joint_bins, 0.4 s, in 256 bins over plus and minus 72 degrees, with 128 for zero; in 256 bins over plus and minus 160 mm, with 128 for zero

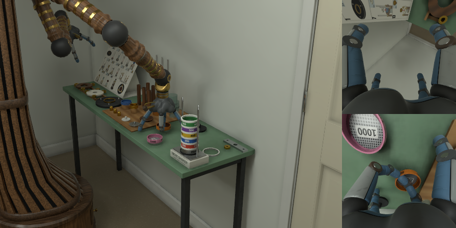R joints 58 65 -126 79 67 -52 -24, 598 -400 20, 0 0 -100, 49 87 0, 0, tips 0 -8 162, 117 0 177, 0 9 162, -117 0 177. L joints -63 31 132 132 -5 -79 -9, 395 581 246, 39 42 -82, -23 -82 -53, 195, tips 0 110 179, 110 0 179, 0 -110 179, -110 0 179. Torso joints 532. Base. Camera -201 -2330 951, 37 85 -37, 92 -40 0

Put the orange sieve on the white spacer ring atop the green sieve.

129 129 128 130 128 127 129 0 128 128 128 128 128 128 128 128 128 128 128 128 128 128 128 128 128 128 128 255 128 128 128 128 128 128 128 128 128 128 128 128 128 128 128 128
